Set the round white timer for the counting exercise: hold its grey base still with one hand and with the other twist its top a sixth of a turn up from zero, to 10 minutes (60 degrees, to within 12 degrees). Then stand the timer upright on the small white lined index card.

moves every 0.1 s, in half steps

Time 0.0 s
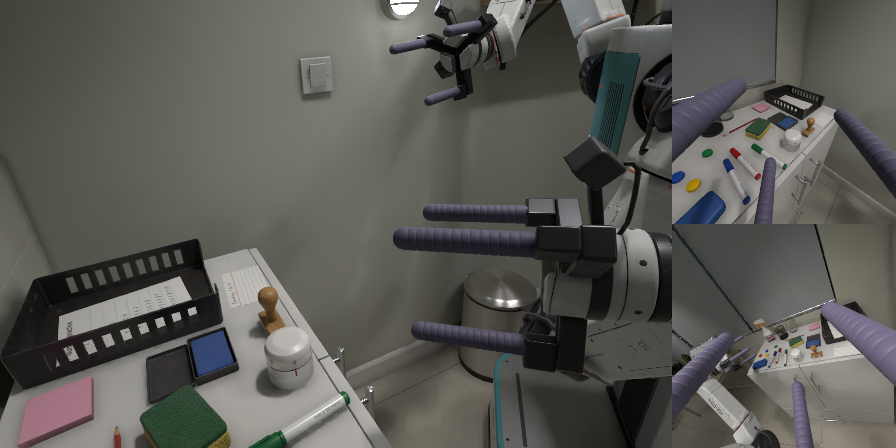C525 R536504427425507434436467569116e637438524 L513540324408507538534471589116e582605368

R504498501 L502498501500500500474
L501498504497500497500
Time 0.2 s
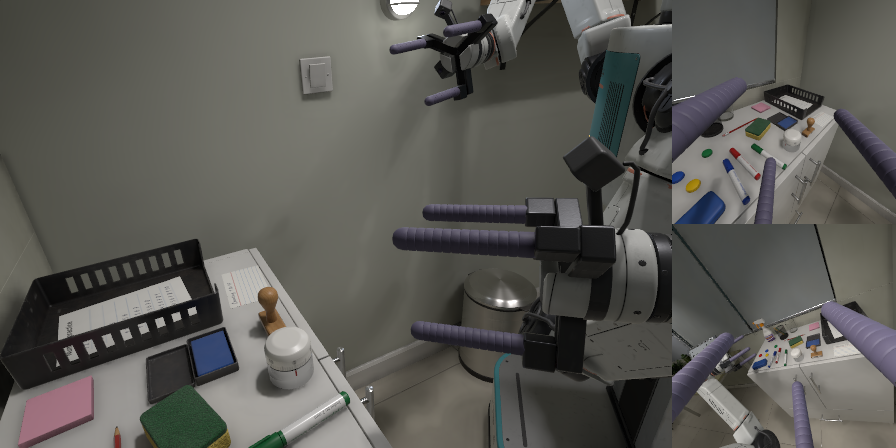C525 R536504427425507434436467569116e637438524 L513540324408507538534471589116e582605368

L499500510490500493500
L496502515483500487500
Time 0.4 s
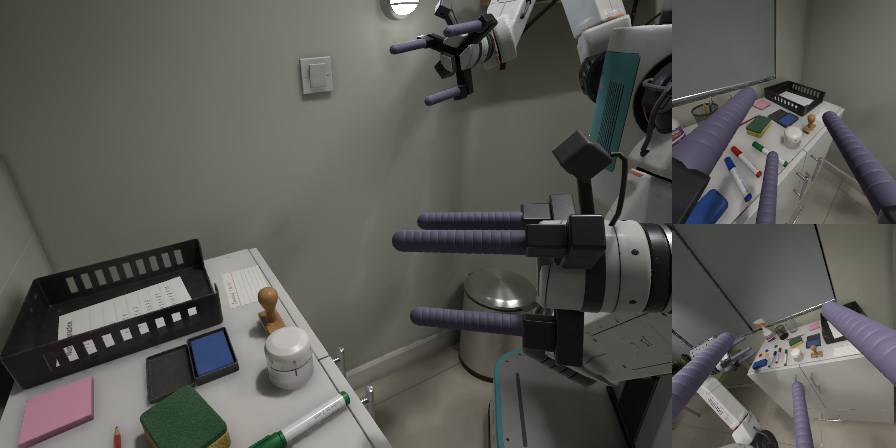C525 R536504427425507434436467569116e637438524 L513540325408511537534474590090e583605366

L491504522478500481500
L488506528475500478500
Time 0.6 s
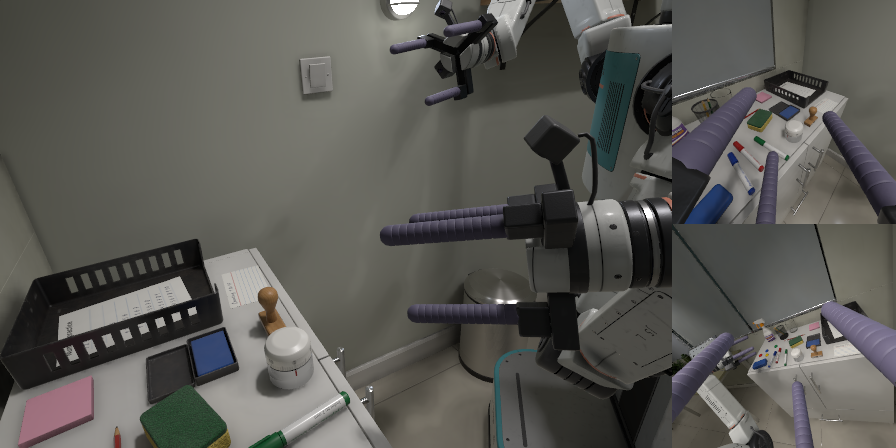C525 R536504427425507434436467569116e637438524 L511541327409521536532479592090e586606360

L485510529474500476500
L481512528472498475500
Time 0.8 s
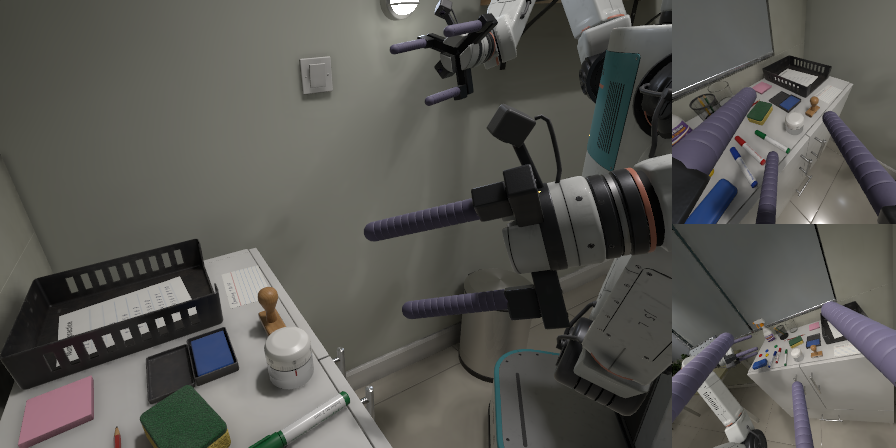C525 R536504427425507434436467569116e637438524 L509542330412533533530485594090e589606353

L480514527472498475500
L479516529474500476500
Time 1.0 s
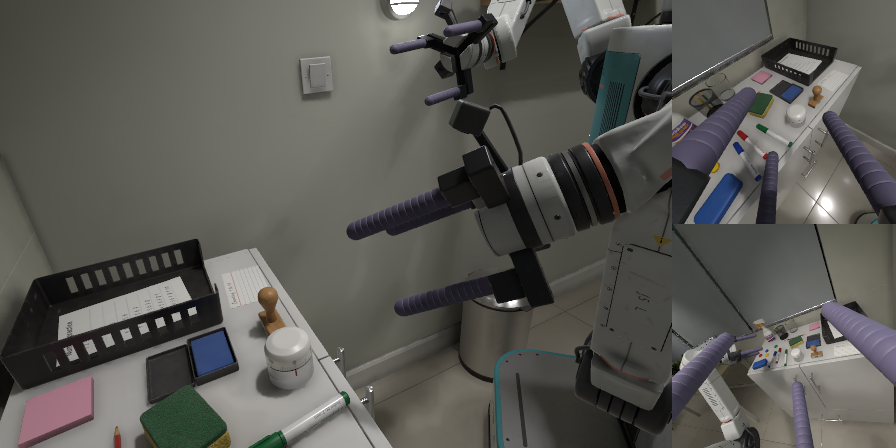C525 R536504427425507434436467569116e637438524 L506545334416547527528494596090e591604345

L477520531474500476500
L473524530474498476500
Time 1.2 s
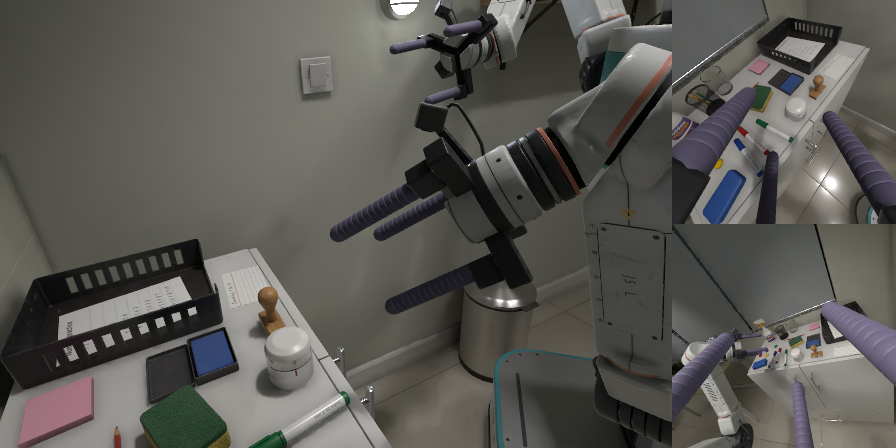C525 R536504427425507434436467569116e637438524 L503548337421558522527502596090e592601336

L468528530474498476500
L466532532476498476500
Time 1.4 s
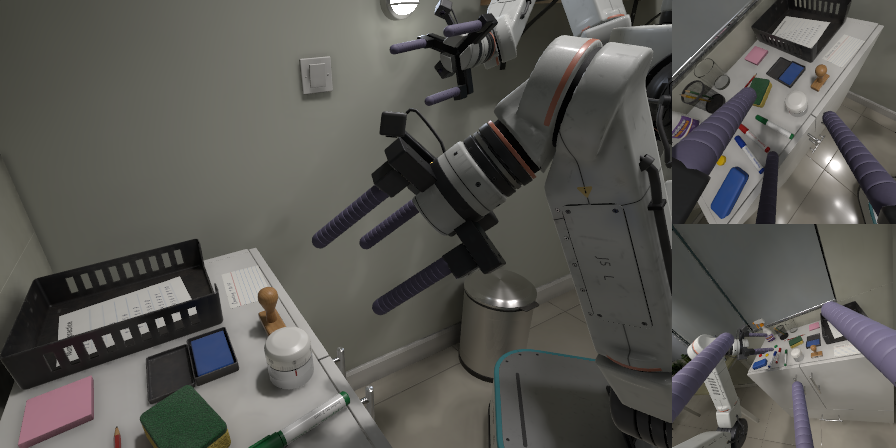C525 R536504427425507434436467569116e637438524 L499551340427567514527509596090e592596328

L464536531478498477500
L469528522481498480500e484442433
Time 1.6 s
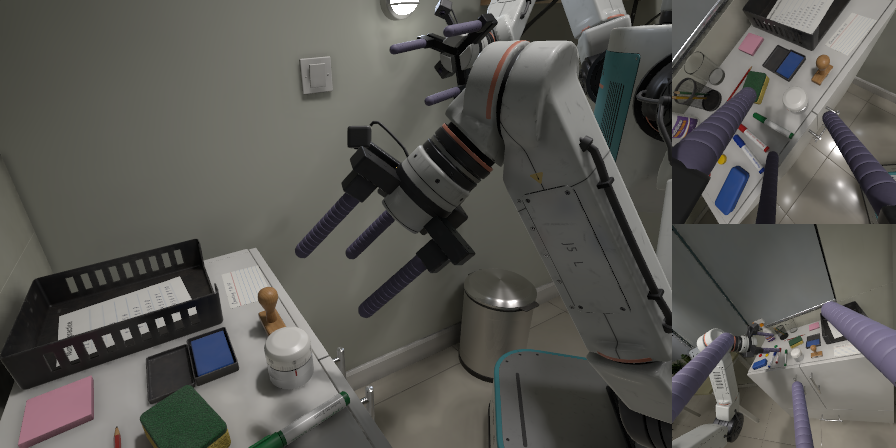C525 R536504427425507434436467569116e637438524 L496555343432573509527513595090e590591321

L479520515487498486500e506428414
R504498501 L488512507493500494500e525416407
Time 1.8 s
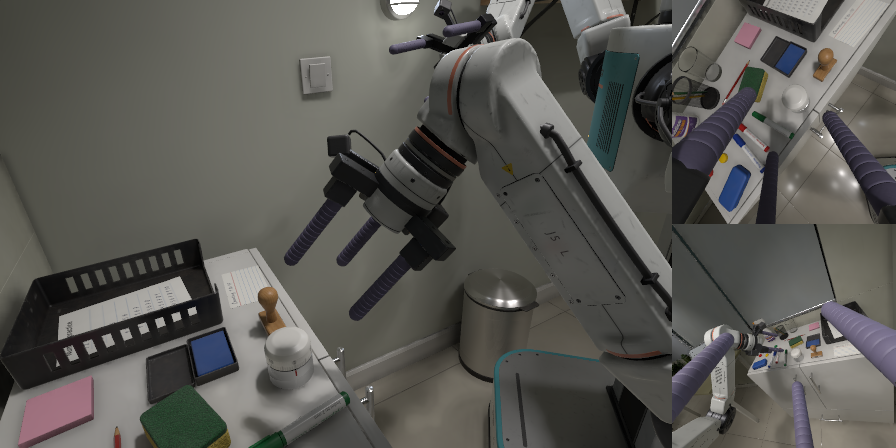C525 R535504427425507434436467569116e637438524 L492558344437578503527518595090e590582311

L492508506497500497500e530408411
L493506508497500495500e523400421
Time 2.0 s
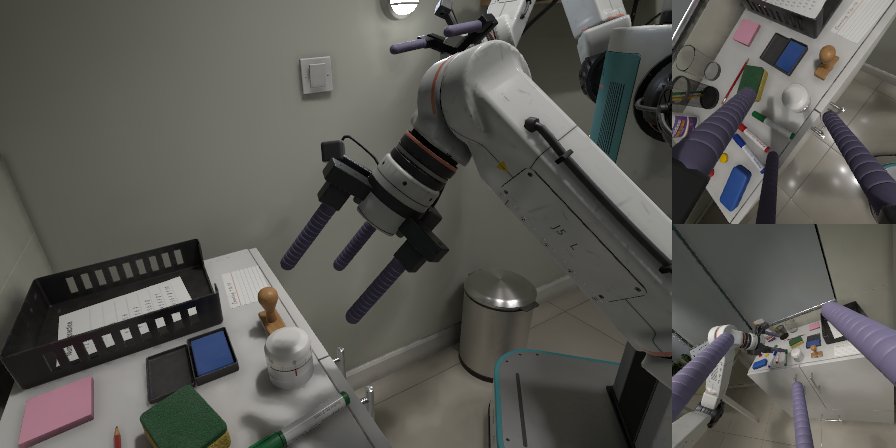C525 R536504427425507434436467569116e637438524 L492560345438579502527519594090e593572301

L490508512498502493500e510398436
L485514514496502493500e498396449
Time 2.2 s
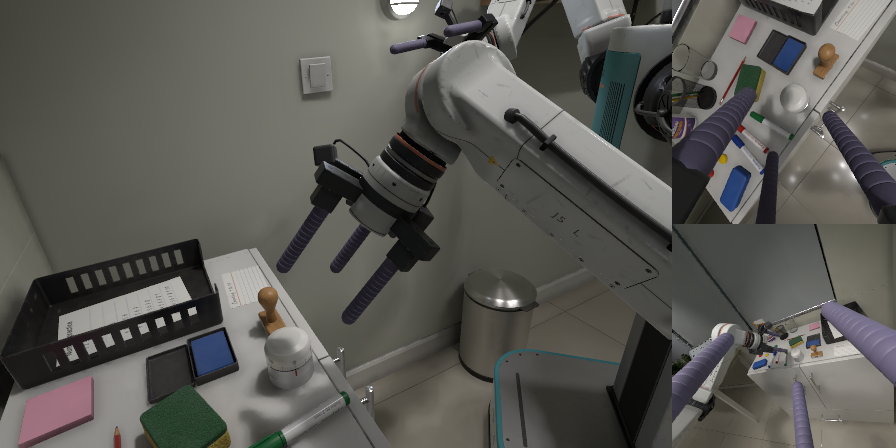C525 R536505427425507434436467569116e637438524 L490561346441581501528520594090e594561294

L482520513494500492500e488396461
L480524513495498490500e479388471
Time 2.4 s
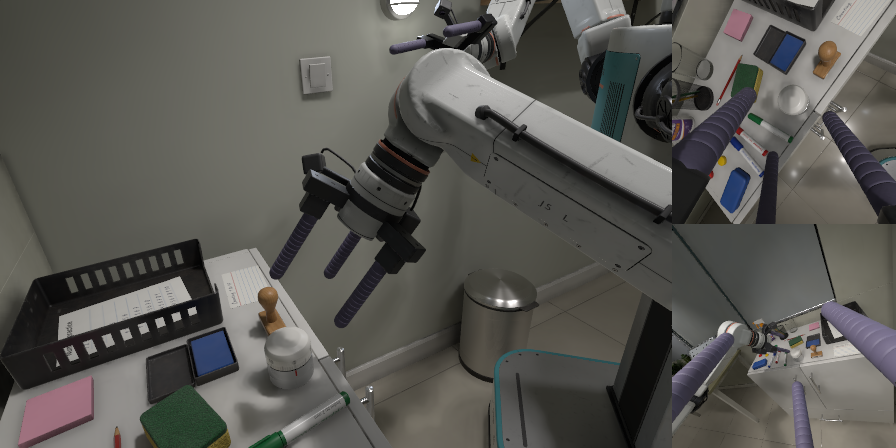C525 R536505427425507434436467569116e637438524 L488563347443582498528521594090e593549289

L478528512495498488500e470384483
L475532514493500488500e462390495
